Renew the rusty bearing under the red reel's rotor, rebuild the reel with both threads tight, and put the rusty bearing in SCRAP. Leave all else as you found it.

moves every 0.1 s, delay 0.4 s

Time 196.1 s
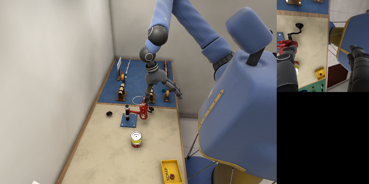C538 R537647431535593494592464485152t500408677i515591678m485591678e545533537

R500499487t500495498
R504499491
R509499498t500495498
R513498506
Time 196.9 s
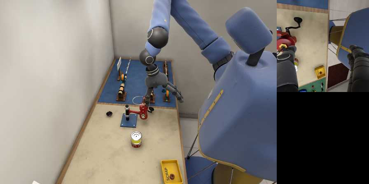C538 R539647426535593495592464485152t500406676i515591678m485591678e542533534

R495500494e496500496
R498499488e494500492
R500499486t500499500e493501492
R499499484e492501491
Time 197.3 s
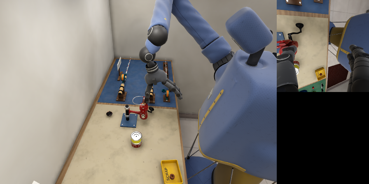C538 R537647431535593494592464485152t500408676i515591678m485591678e545533537

R498500488t500495498e494501494
R499499494
R500499498t500494497
Rt500493497
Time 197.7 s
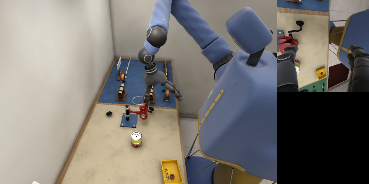C538 R536647426535593495592464484152t500412678i515591678m485591678e542532533

Rt500493497
R501499497t500492497
R504499496
R508498499t500493497
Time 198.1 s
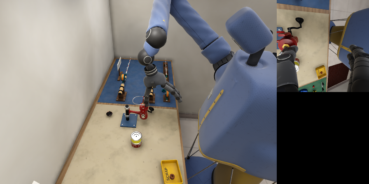C538 R536647425535593495592464485152t500411678i515591678m485591678e541532532

R512497505
R508498512t500499499
R497500516t500503501
R491500512t500504502
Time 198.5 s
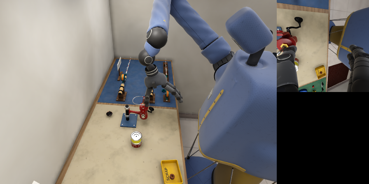C538 R537647424535593495592464485152t500407676i515591678m485591678e541533532

R493500503
R496499494t500502501
R498499489e496498492
R499499486e495498491
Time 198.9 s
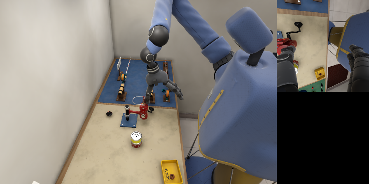C538 R538647430535593494592464485152t500405675i515591678m485591678e544533537

R499499484e493500491
R498500488t500496498e494501494
R498499494t500495498
R500499498t500494497
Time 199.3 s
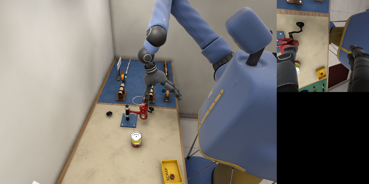C538 R536647428535593495592464484152t500411678i515591678m485591678e543533535

Rt500493497
Rt500493497
R502499498t500493497
R505499496t500492497
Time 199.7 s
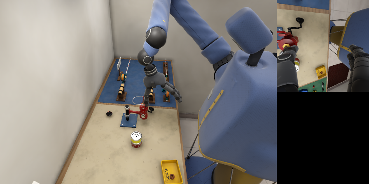C538 R535647425536593495592464485152t500412678i515591678m485591678e541532532

R508499499t500493497
R512498505
R508498512t500500499
R497499516t500504501
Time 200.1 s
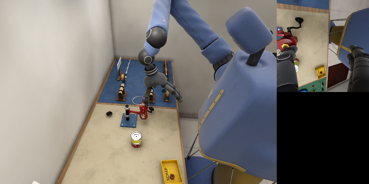C538 R536647424535593494592464485152t500409677i515591678m485591678e541533532

R491500513t500504502
R492500503
R496499493
R499499488e495497492
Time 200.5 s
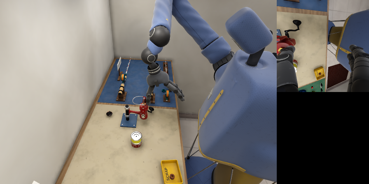C538 R538647429535593494592465485152t500405675i515591678m485591678e544533537

R499499486e494498491
R498500485e493500491
R498500488t500496498
Rt500495498
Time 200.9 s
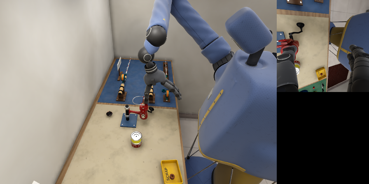C538 R536647429535593494592464484152t500410678i515591678m485591678e543533535

Rt500494497
Rt500493497
Rt500493497
R502499497t500493497
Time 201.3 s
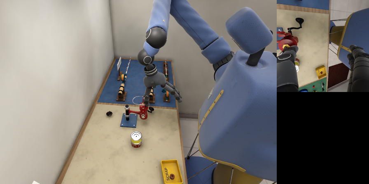C538 R535647425535593495592464485152t500412678i515591678m485591678e541533532

R505499496t500492497
R508499499t500493497
R512498506
R508498512t500499499
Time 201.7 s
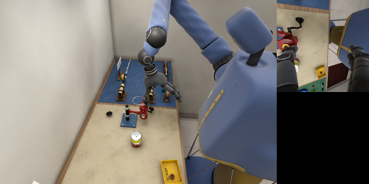C538 R536647424536593494592464485152t500409677i515591678m485591678e541533532

R497499516t500504501
R491500512t500505502
R492500503
R496499494
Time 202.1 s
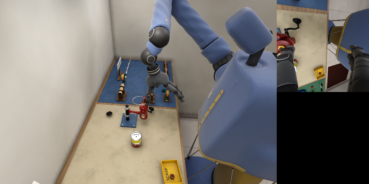C538 R539646427535594494592465485152t500403674i515591678m485591678e543533535

R499499489e495498492
R499499485e494498491
R499499482e492500490
R498499482e493501493
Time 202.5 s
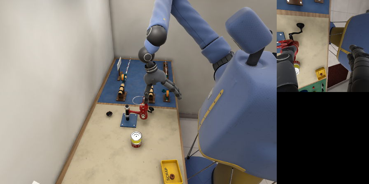C538 R536647430535593494592464485152t500408676i515591678m485591678e544534537

Rt500499500
hold
hold
Rt500498499
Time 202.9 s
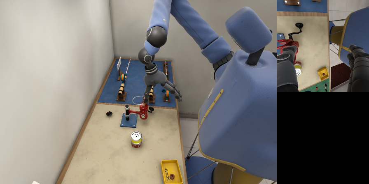C538 R536647428535593495591465478152t500409677i515591678m485591678e542533533

R499499489t500497499
R501499488
R502499487
R502499487t500498499
